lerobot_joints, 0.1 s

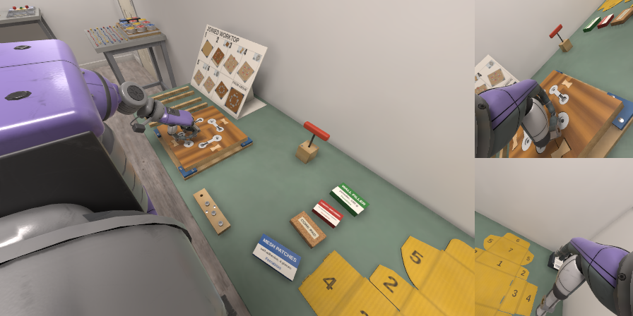R joints 89 123 -32 126 109 -79 24, 277 -417 400, 0 0 -100, 99 -17 0, 96, tips 15 -12 123, 21 106 124, 4 106 125, -13 107 122. L joints 107 120 -115 101 128 -29 -67, 261 551 58, 10 6 -99, -96 28 -8, 2, tips 17 -34 106, 18 -57 108, 6 -44 67, -10 -41 60. Torso joints 470. Base. Head 53 49. Camera 114 62 505, 39 52 -76, 80 -60 0
{"right_j1.pos": 88.9, "right_j2.pos": 123.0, "right_j3.pos": -31.8, "right_j4.pos": 125.7, "right_j5.pos": 109.3, "right_j6.pos": -78.8, "right_j7.pos": 24.3, "right_grip.pos": 100, "right_thumb_x.pos": 15.0, "right_thumb_y.pos": -12.1, "right_thumb_z.pos": 123.0, "right_index_x.pos": 21.1, "right_index_y.pos": 105.7, "right_index_z.pos": 124.2, "right_middle_x.pos": 4.0, "right_middle_y.pos": 106.4, "right_middle_z.pos": 125.3, "right_ring_x.pos": -12.5, "right_ring_y.pos": 106.8, "right_ring_z.pos": 121.6, "left_j1.pos": 106.6, "left_j2.pos": 120.2, "left_j3.pos": -115.1, "left_j4.pos": 101.3, "left_j5.pos": 127.5, "left_j6.pos": -29.3, "left_j7.pos": -67.1, "left_grip.pos": 2, "left_thumb_x.pos": 17.0, "left_thumb_y.pos": -33.9, "left_thumb_z.pos": 106.3, "left_index_x.pos": 18.4, "left_index_y.pos": -56.8, "left_index_z.pos": 108.3, "left_middle_x.pos": 6.2, "left_middle_y.pos": -44.2, "left_middle_z.pos": 67.3, "left_ring_x.pos": -9.8, "left_ring_y.pos": -41.4, "left_ring_z.pos": 60.1, "t1.pos": 469.6, "forward.pos": 0.0, "left.pos": 0.0, "turn_left.pos": 0.0, "pan.pos": 53.1, "tilt.pos": 49.1}

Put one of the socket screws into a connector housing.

{"right_j1.pos": 89.0, "right_j2.pos": 123.0, "right_j3.pos": -31.8, "right_j4.pos": 125.7, "right_j5.pos": 109.3, "right_j6.pos": -78.8, "right_j7.pos": 24.3, "right_grip.pos": 100, "right_thumb_x.pos": 14.9, "right_thumb_y.pos": -12.0, "right_thumb_z.pos": 123.1, "right_index_x.pos": 21.1, "right_index_y.pos": 105.6, "right_index_z.pos": 124.3, "right_middle_x.pos": 3.9, "right_middle_y.pos": 106.3, "right_middle_z.pos": 125.3, "right_ring_x.pos": -12.6, "right_ring_y.pos": 106.7, "right_ring_z.pos": 121.6, "left_j1.pos": 108.2, "left_j2.pos": 120.0, "left_j3.pos": -117.7, "left_j4.pos": 100.4, "left_j5.pos": 128.2, "left_j6.pos": -28.7, "left_j7.pos": -68.8, "left_grip.pos": 0, "left_thumb_x.pos": 16.9, "left_thumb_y.pos": -35.9, "left_thumb_z.pos": 104.9, "left_index_x.pos": 19.4, "left_index_y.pos": -53.2, "left_index_z.pos": 106.1, "left_middle_x.pos": 6.1, "left_middle_y.pos": -44.3, "left_middle_z.pos": 67.2, "left_ring_x.pos": -9.8, "left_ring_y.pos": -41.4, "left_ring_z.pos": 60.0, "t1.pos": 469.6, "forward.pos": -0.2, "left.pos": 0.2, "turn_left.pos": 0.0, "pan.pos": 53.0, "tilt.pos": 49.1}
